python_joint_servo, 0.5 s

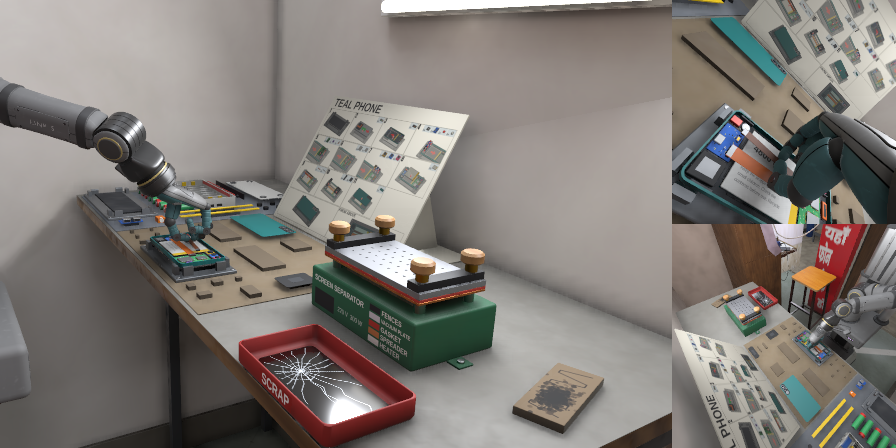R joints -91 57 -101 131 84 46 -43, 455 43 27, 2 0 -100, 99 -15 2, 0, tips 14 32 90, 16 45 92, 5 37 59. Torso joints 400. Base. Camera 98 -946 353, 53 80 -26, 84 -54 4
arm.servo_j([-1.596, 0.995, -1.766, 2.282, 1.458, 0.795, -0.756])
arm.gripper.move(0.000)
arm.move_thumb(0.014, 0.032, 0.090)
arm.move_index(0.016, 0.045, 0.092)
arm.move_middle(0.005, 0.037, 0.059)
torso.move(0.400)
base.move(0.000, 0.000, 0.000)

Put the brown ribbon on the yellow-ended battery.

arm.servo_j([-1.558, 0.945, -1.728, 2.280, 1.495, 0.797, -0.878])
arm.move_thumb(0.015, 0.033, 0.090)
arm.move_index(0.016, 0.044, 0.091)
